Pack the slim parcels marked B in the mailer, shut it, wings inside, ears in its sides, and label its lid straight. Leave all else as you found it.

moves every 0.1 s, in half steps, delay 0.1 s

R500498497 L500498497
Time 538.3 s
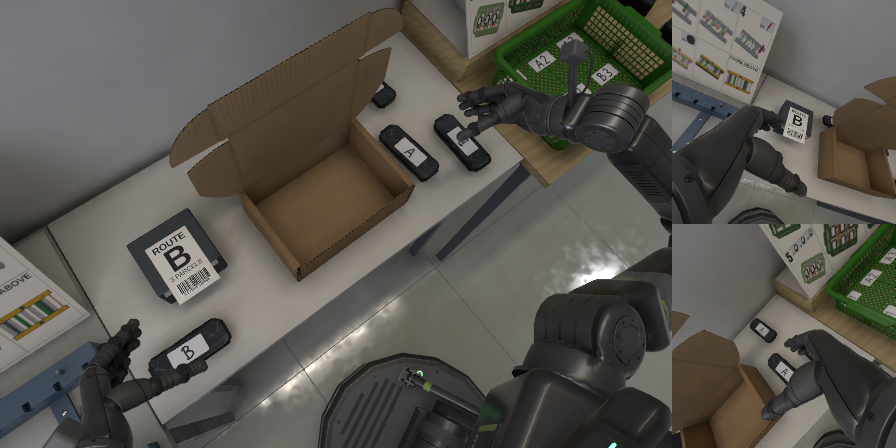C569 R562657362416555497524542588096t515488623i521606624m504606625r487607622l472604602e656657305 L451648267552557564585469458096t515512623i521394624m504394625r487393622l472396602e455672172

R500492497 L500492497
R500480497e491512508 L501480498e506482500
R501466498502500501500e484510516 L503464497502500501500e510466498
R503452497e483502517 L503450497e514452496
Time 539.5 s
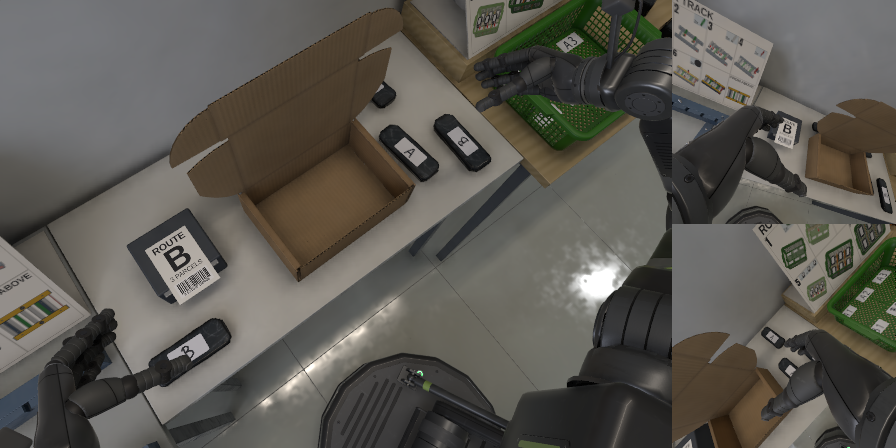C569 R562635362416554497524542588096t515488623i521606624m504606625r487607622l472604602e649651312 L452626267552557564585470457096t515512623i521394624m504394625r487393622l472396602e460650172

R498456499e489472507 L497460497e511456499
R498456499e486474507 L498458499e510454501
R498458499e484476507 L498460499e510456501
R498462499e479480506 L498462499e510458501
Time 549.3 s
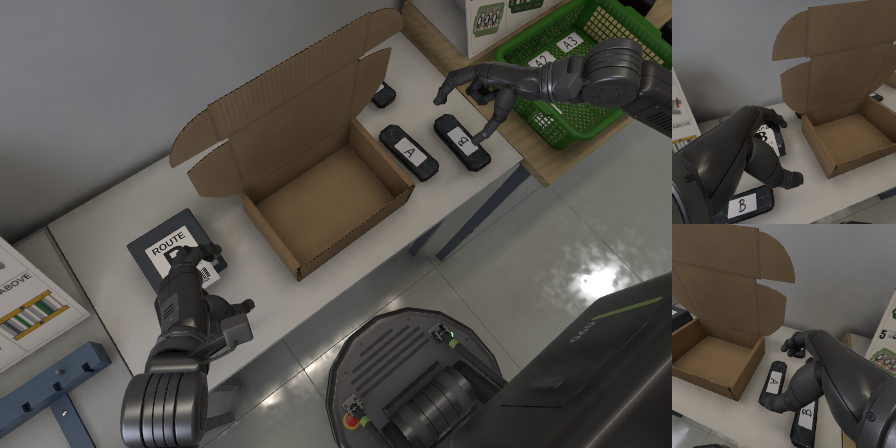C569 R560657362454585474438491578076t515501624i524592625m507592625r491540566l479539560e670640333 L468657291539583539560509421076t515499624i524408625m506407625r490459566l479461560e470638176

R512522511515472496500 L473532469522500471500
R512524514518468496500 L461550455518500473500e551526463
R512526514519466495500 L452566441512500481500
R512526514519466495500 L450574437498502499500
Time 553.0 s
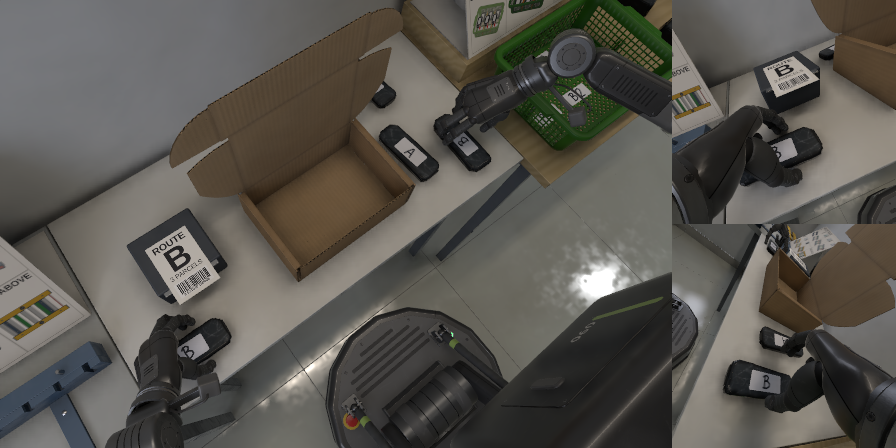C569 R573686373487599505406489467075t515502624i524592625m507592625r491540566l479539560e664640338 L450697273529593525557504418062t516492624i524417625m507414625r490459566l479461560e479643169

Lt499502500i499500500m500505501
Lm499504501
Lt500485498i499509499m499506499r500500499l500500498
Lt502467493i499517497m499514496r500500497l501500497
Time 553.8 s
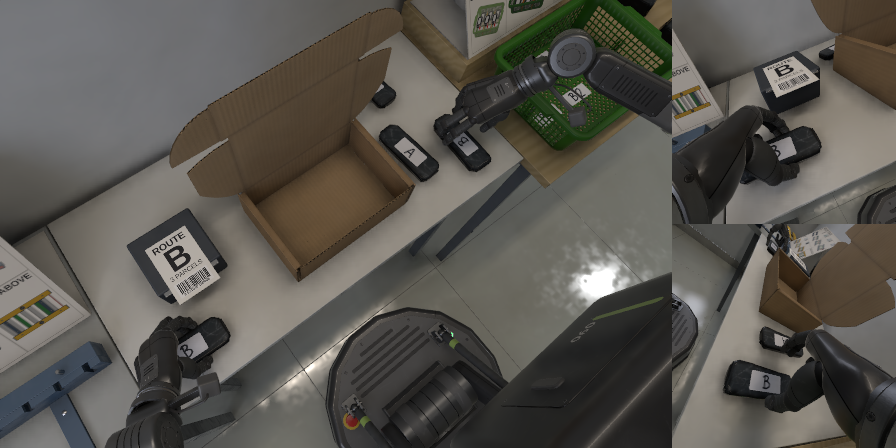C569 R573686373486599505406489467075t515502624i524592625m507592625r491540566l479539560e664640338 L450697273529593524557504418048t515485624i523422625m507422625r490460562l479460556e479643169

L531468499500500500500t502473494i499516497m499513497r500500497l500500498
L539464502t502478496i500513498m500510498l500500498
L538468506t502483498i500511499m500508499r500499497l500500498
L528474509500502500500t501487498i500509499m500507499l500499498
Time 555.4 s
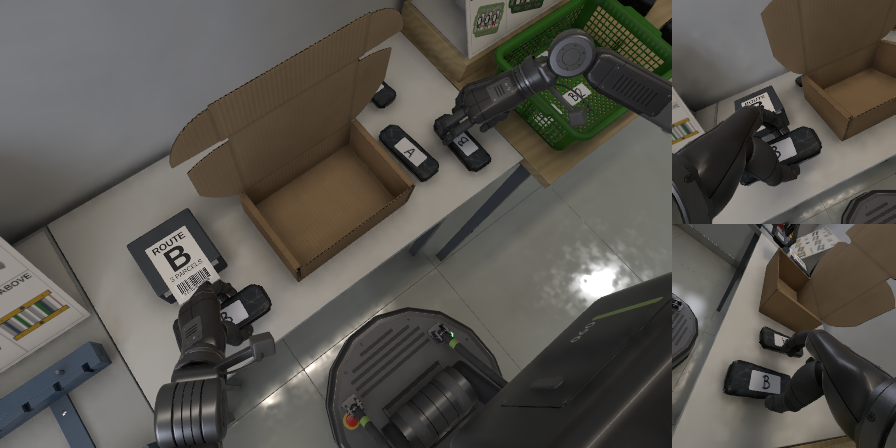C569 R573686373487599505406489467075t515502624i524592625m507592625r491540566l479539560e664640338 L470678286529593523555504416049t515487624i523423625m506423625r490457556l478458551e477646175

L563460583500504500500
L567472586500504500500
L567484586499504502500
L572494587499504502500
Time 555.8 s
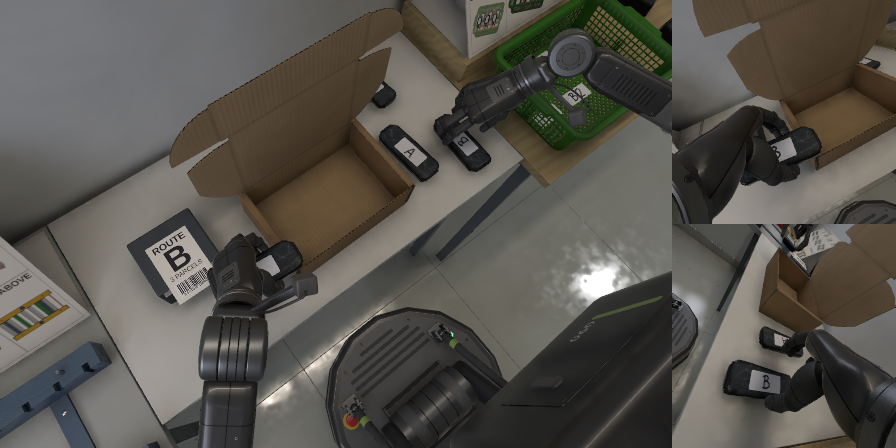C569 R573686373487599505406489467075t515502624i524592625m507592625r491540566l479539560e664640338 L483671303530593522552504415049t515487624i523423625m507423625r490457556l478458551e475656195

L573498586499504502500
L571502584499504502500
L569506585499504502500
L565522580499504502500
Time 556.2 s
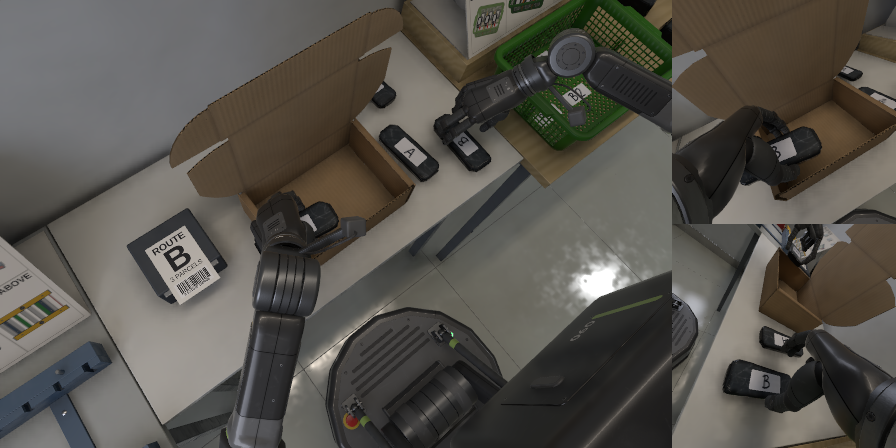C569 R573686374487599505406489467075t515502624i524592625m507592625r491540566l479539560e664640338 L497671320529594520550503413049t515487624i523423625m507423625r490457556l478458551e479664218

L560546570500504500500
L549568555502504497500
L538584539504504495500
L526580522
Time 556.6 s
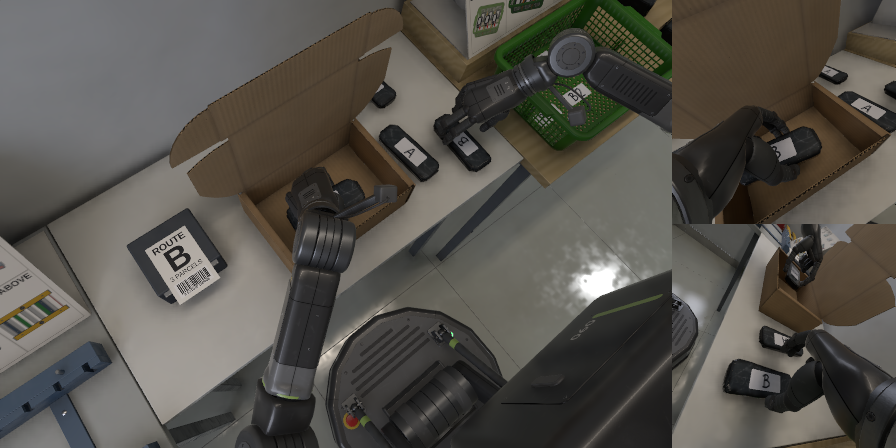C569 R573686374487599505406489467075t515502624i524592625m507592625r491540566l479539560e664640338 L508681334530593519547502412049t515487624i523423625m507423625r490457556l478458551e487668232

L514568508504502498500
L504548501
L500538497
L498526499t501489499i499506499m500505499
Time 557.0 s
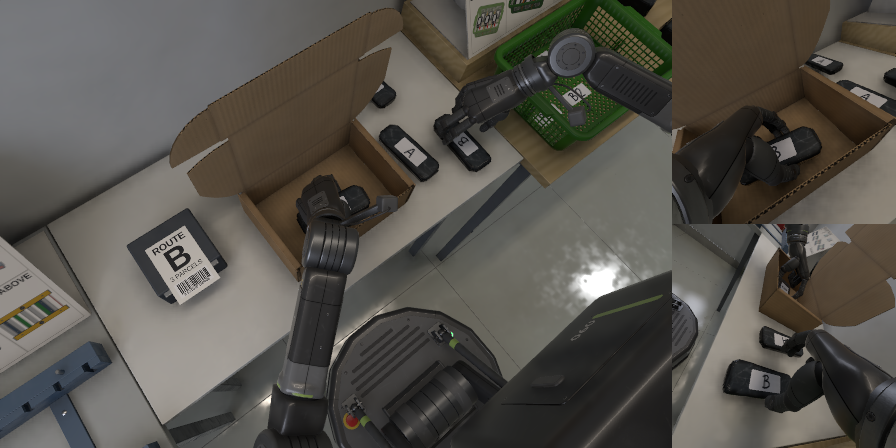C569 R573686374487599505406489467075t515502624i524592625m507592625r491540566l479539560e664640338 L511694336532593520546503411049t515487624i523423625m507423625r490457556l478458551e492671230

Lt501500500i500501500m500501500
L498504499t500501500i500499500m500499500
Lt500501500i500498500m500498500
Lt500501500i500497500m500497500
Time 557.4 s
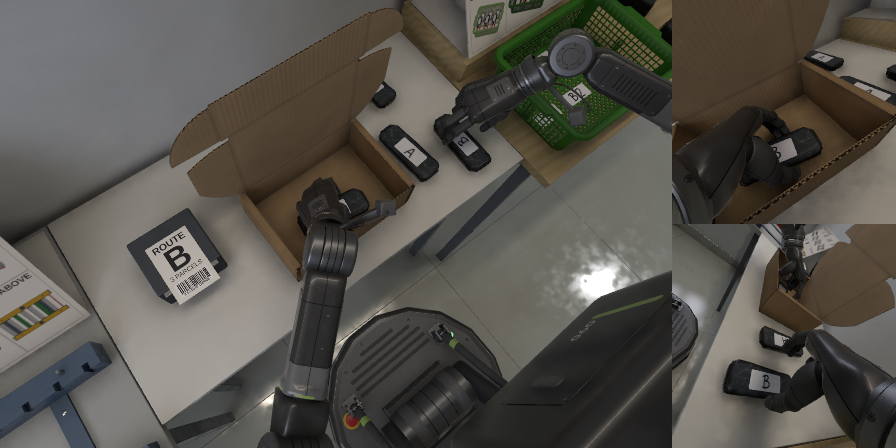C569 R573686374486599505406489467075t515502624i524592625m507592625r491540566l479539560e664640338 L511696336532593521546504411053t515490625i523422625m507423625r490457556l478458551e493672229

Lt500502500i500497500m500496500
L498500499t500507500i500492500m500488501r500502504l501502502
Lt500508500m500487501l501503503
Li500495500m499488500r500502507l500502505
Lt500500499m499492500
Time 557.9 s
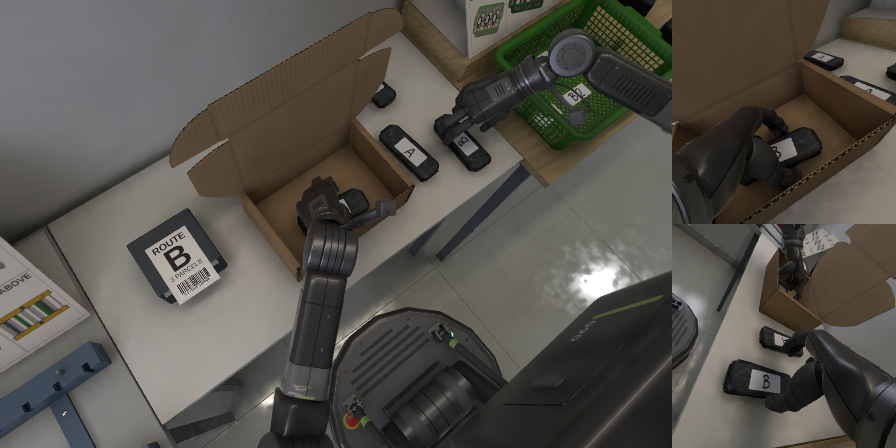C569 R573686374486599505406489467075t515502624i524592625m507592625r491540566l479539560e664640338 L511696336532593520546504411067t515496625i523414625m507414625r490459559l479460553e493672229

Lt500498500l501500503
Lm499498500r500500502l501500502
Lt500499500m499500500r500500502
Lt500499500l500500502
Lt500495500i500502500m500502500
R498500499501498498500 L498496499t500489500i500505500m500506500r500500498l500499499
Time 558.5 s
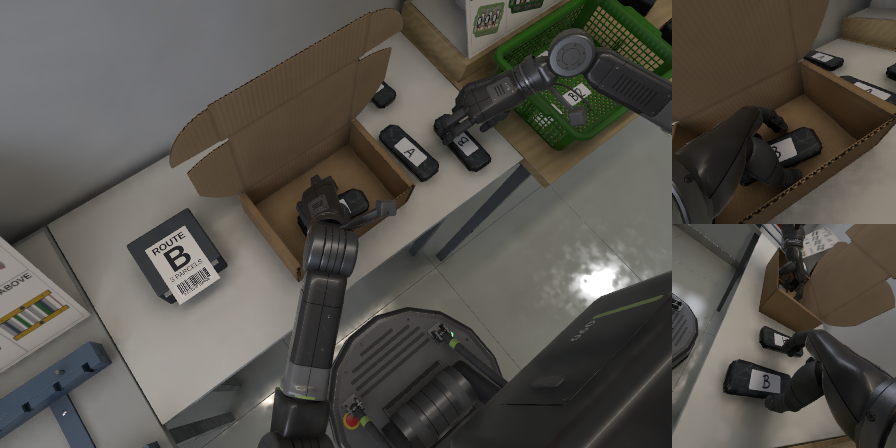C569 R573686374486599505406489467075t515502624i524592625m507592625r491540566l479539560e664640338 L511696336532593521546504411070t515495624i523412625m506407625r490459565l479461558e493672229

R500508500507492498500 L494474498t500486500i500506500m500508500r500500497l501500497
R503518502510484497500 L485448494502498497500t500485499i500509500m500510500l501500497
R506528505515476496500 L459428484506496492500t502473494i499517498m500516498r500500497l500500498
R505530506516472495500 L433426469510494487500t504461485i498525495m500524494r500500497l500500498
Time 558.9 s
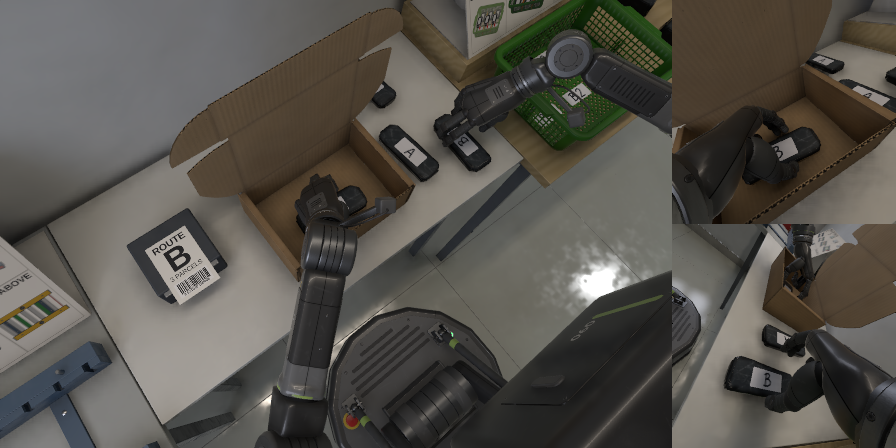C569 R574688374487599508408491462075t515502624i524592625m507592625r491540566l479539560e663641338 L510692336532592521547504412049t515481624i523419625m506415625r491460563l479461556e492671229

R503528502514474495500 L417428457512492484500t499507502i501500501m500500501r500500504l500500504
R500526503510482497500 L412432448516490482500t498516506i501496502m500496503e449474431
R502528501507488498500 L411438445517490481500i502495502m500499503
R502528501t500503500i500497500m500497500 L410440444517488481500m500504500
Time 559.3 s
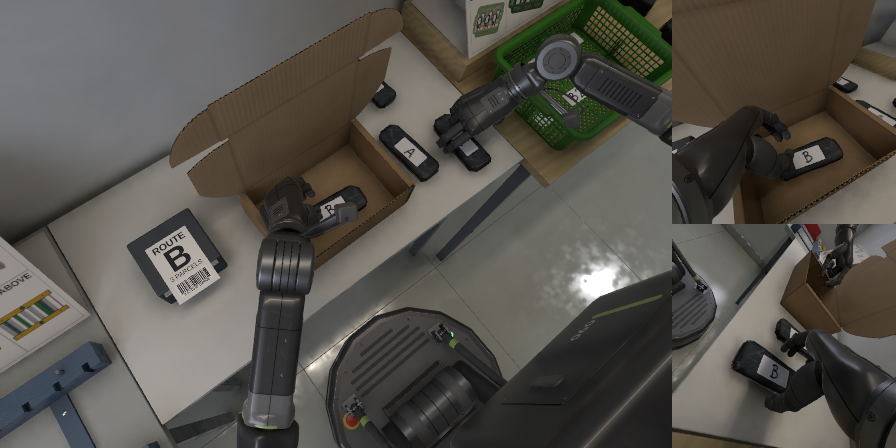C569 R574694375488598515415497447075t515502624i524592625m507592625r491540566l479539560e661643339 L496678329539587530552506415027t516470623i523430625m506425625r491460565l479461559e483667220

R501516498503498500500t500509500i500491500m500492500 L411442445517488481500m500505500
Rt500512500i500488500m500488500 L411442445517488481500
R501506498t500512500i500487500m500488500 L409442448519490479500
Rt500504500i500488500m500495500 L408440453519488479500
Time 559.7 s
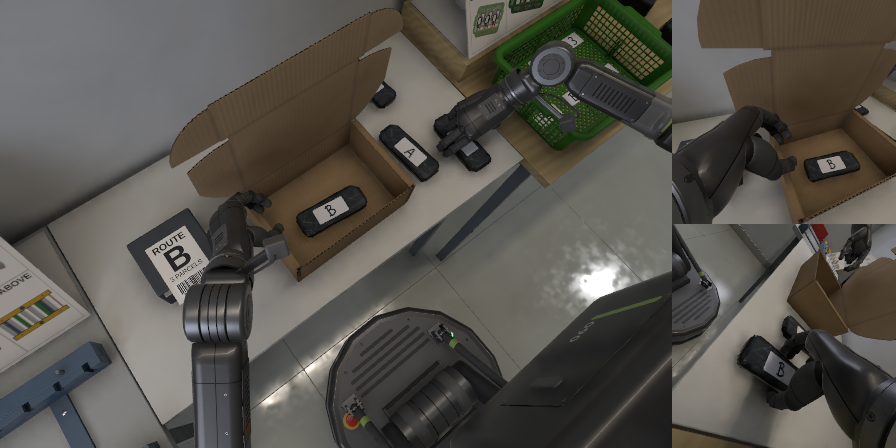C569 R574697375487598517417498445062t515510624i524588625m507584625r491540566l479539560e660644339 L479666318547577544560509420029t515475624i524431625m506431625r491460566l479461560e476661204

R502506501t500498500i500495500m499500500 L407440464519488479500
Ri500495500 L411438482519488479500
Ri500495500 L421434515520490477500
L437434543520490477500
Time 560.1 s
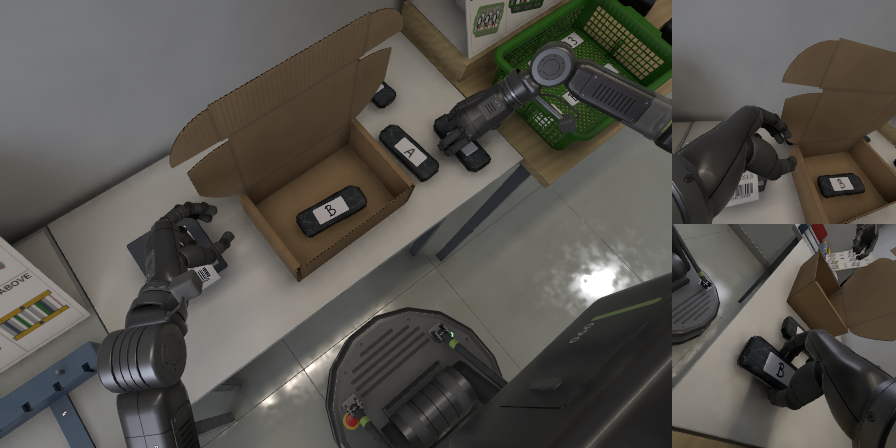C569 R574697375487598517417498445056t515511624i524583625m506581626r491540566l479539560e660644339 L461653311553563557567510426029t515475625i524431625m506431625r491460566l479461560e473654195

L462448554515494481500
R503504502 L481464548510496487500
R498494499501502498500 L493480530
R494480495501506498500i500499500 L499492512
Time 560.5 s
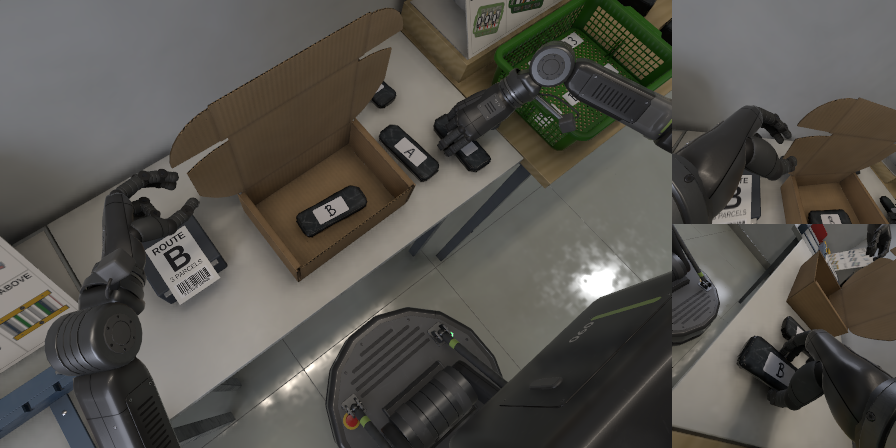C569 R574697375487598516417498445056t515511624i524583625m506580625r491540566l479539560e660644339 L452642320558549565571508430029t515475625i524431625m506431625r491460566l479461560e470654206

R481468488501512498500t501517498i499493499m500491498r499501499l500500499
R472462484501516498500t502535493i499486498m500483496r500500497l500500497
R470466483500518500500t504545484i498478495m500477492r500500497
R478474486500514500500t499491502i501502501m501504502r500500501l500500501
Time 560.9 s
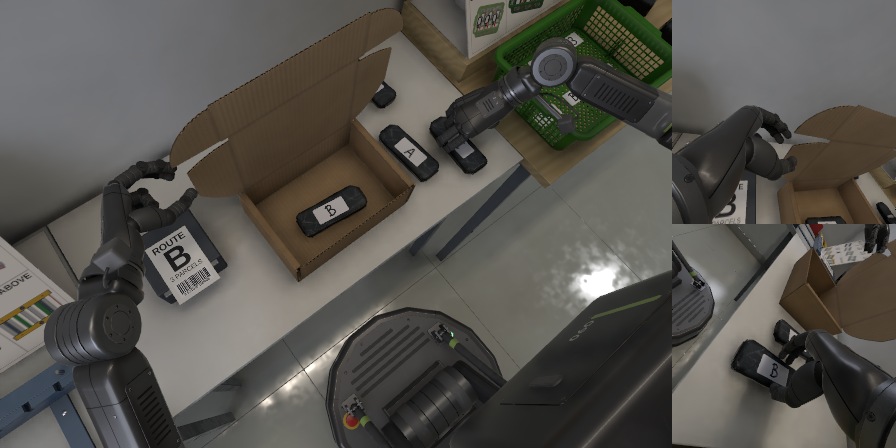C569 R571692374489598518413499450030t516527623i523573624m506571623r490540565l479539559e661643339 L452641321558548566572508431029t515475625i524431625m506431625r491460566l479461560e469654207

R489486492500508500500l500500502 L500498500
hold
Rr500500501
Ri500501500
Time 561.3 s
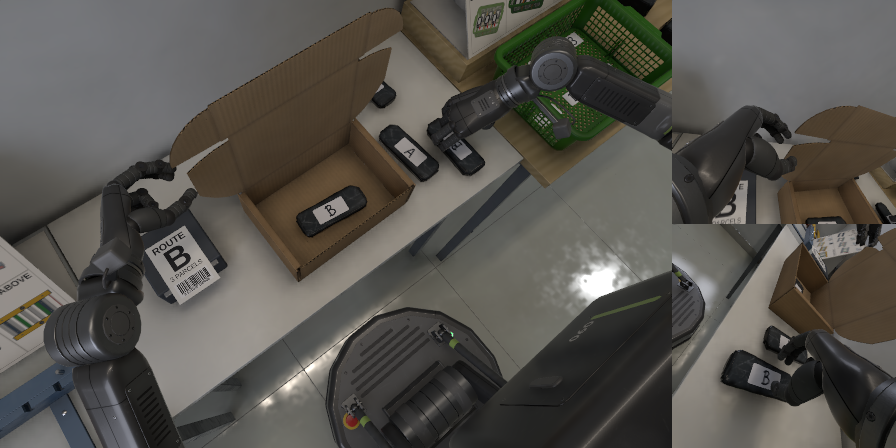C569 R568689372490598518410499456038t515521624i524574625m507574625r490540565l478539559e660643339 L452641321558548566572508431029t515475625i524431625m506431625r491460566l479461560e469654207

hold
Rt500498500i500502500m500502500
Rt500493500i500507500m500507500
Rt500488500i500512500m500512500
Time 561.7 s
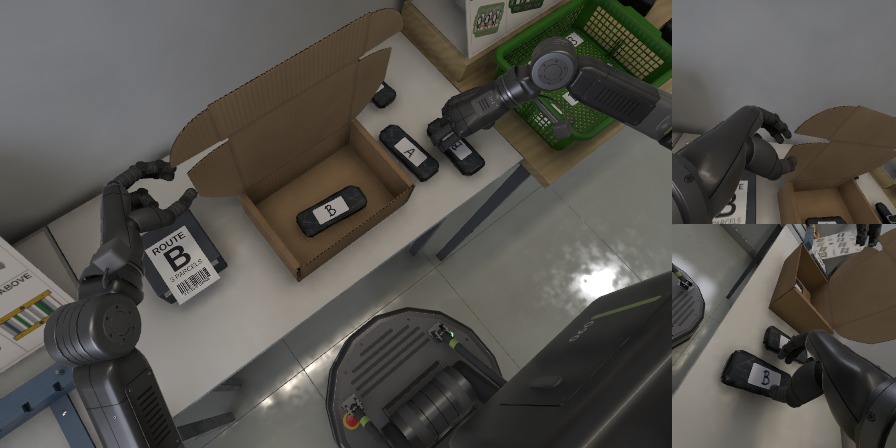C569 R568689372490598518410499456044t515517625i524576625m507576625r490540566l478539559e660643339 L452641321558548566572508431029t515475625i524431625m506431625r491460566l479461560e469654207

Rt500486500i500514500m500514500
hold
hold
hold
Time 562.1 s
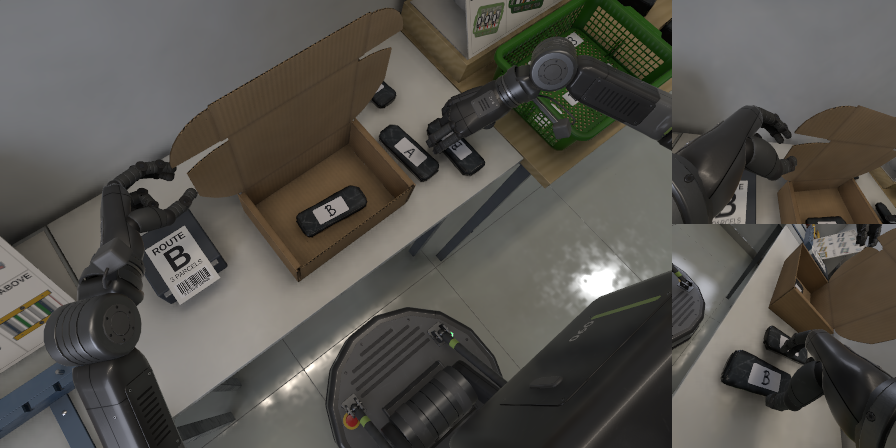C569 R568689372490598518410499456073t515503625i524591625m507591626r490540566l478539559e660643339 L452641321558548566572508431029t515475625i524431625m506431625r491460566l479461560e469654207

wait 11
R501498498502500501500
R508502493508496506500
R514506488514490511500
R523510483521486516500
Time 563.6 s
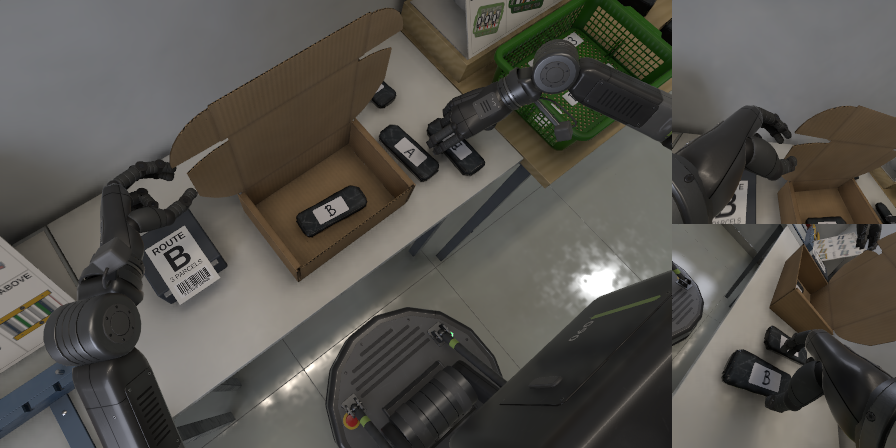C569 R569690371487597521411498455075t515502625i524592625m507592626r490540566l478539559e662643339 L451641321558548566572508431029t515475625i524431625m506431625r491460566l479461560e469654207

R526512479525484519500
R529512479527484521500
R525514481524484518500
R518518486518488516500
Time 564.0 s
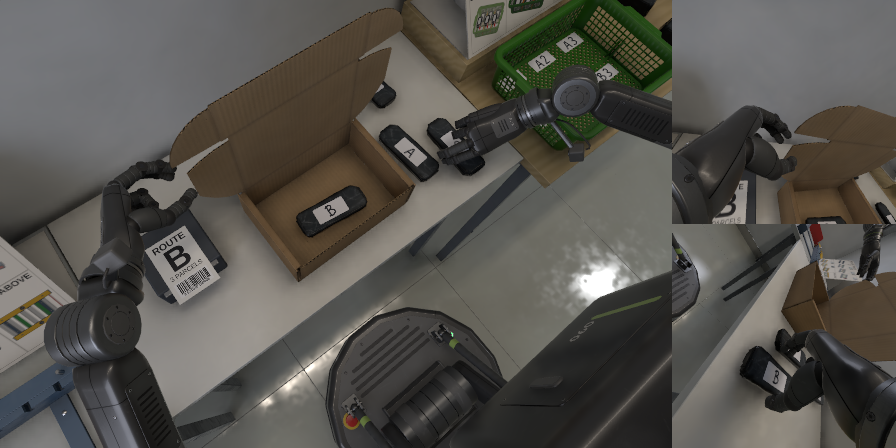C569 R574692368472590535417496445075t515502625i524592625m507592626r490540566l478539559e671639332 L452641321558548566572509431029t515475625i524431625m506431625r491460566l479461560e469654207

R510522490512492511500
R506526495506496505500
R501526498
R500516500
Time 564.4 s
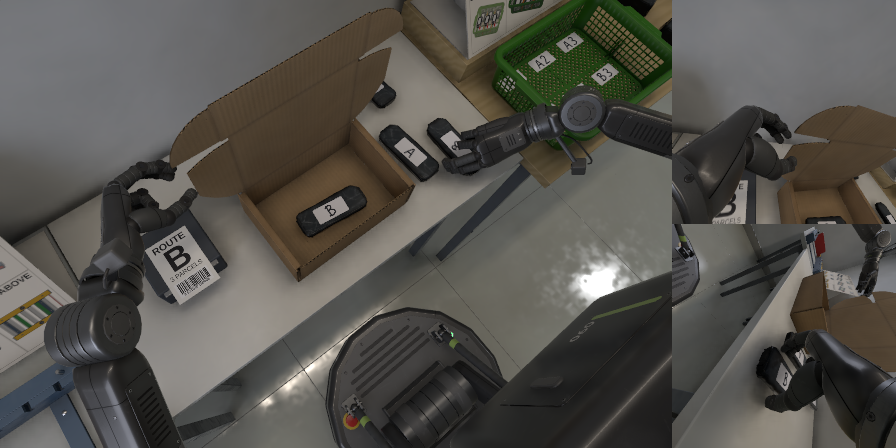C569 R576696367465585540420495440075t515502625i524592625m507592626r490540566l478539559e675639327 L452641321558548566572509431029t515475625i524431625m506431625r491460566l479461560e469654207

R500506500500500500500
hold
R500504500t501503500i501496500m499496500
Rt501508500i501490500m499491500
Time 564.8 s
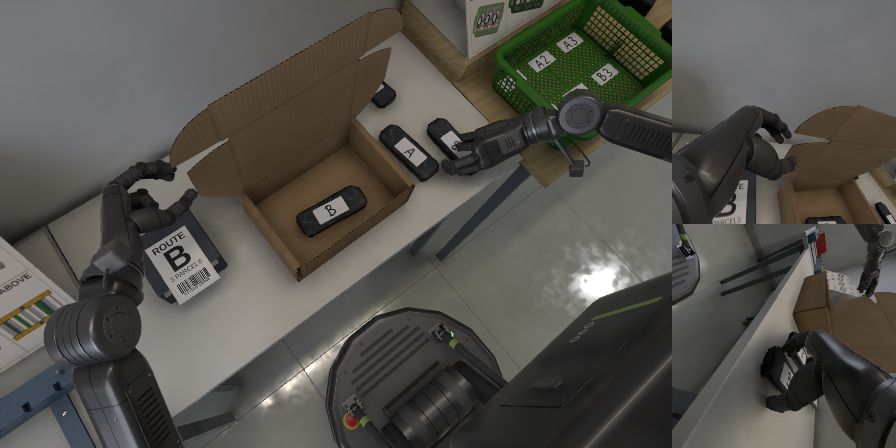C569 R575697367464584540420495440075t514502625i523592625m507592626r490540566l478539559e675640327 L452641321558548566572509431029t515475625i524431625m506431625r491460566l479461560e469654207

Rt501511500i501487500m500488500
Rt501511500i501487500m500488500
Rt501510500i501488500m500495500
Rt501498500i501495500
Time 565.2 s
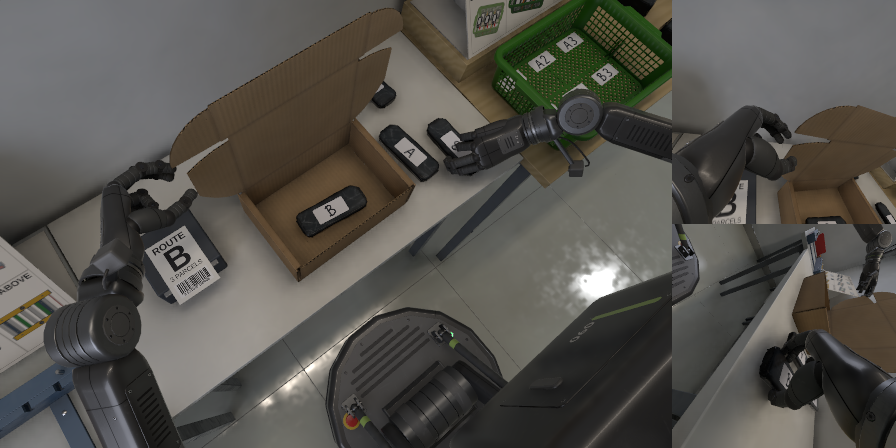C569 R575697366464584540420494440055t514512625i523584625m506579626r490540566l478539559e675640327 L452641321558548566572509431029t515475625i524431625m506431625r491460566l479461560e469654207

Ri500495500
Ri500495500
hold
Ri501495500
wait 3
Rt501513499i500494500m500494498r500500499
Rt502530495i499486499m500485496r500500497l501500498
